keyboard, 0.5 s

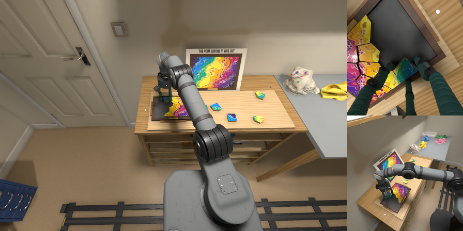R -45 760 682, 1 100 -1, -100 1 -7, 65. Base. Camera 813, 0 82 58, 100 0 0

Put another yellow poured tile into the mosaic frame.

> d28 r30 s8 e4
